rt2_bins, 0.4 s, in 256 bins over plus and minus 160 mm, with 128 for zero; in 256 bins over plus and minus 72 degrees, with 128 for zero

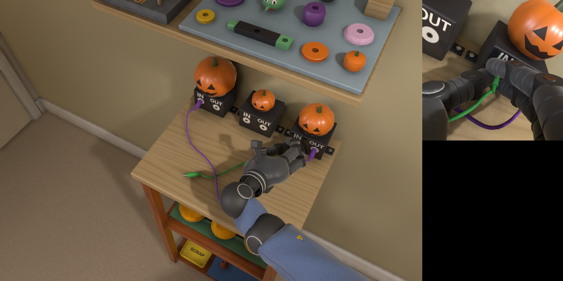R 985 -135 50, 89 -28 -37, -9 -88 46, 0, tips 0 -9 176, 15 1 176, -15 15 180. Base. Camera 415 -138 864, 53 21 -82, 33 -95 -3

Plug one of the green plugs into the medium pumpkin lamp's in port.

0 130 128 128 128 128 128 255 128 134 124 128 124 126 128 122 125 128 128 128
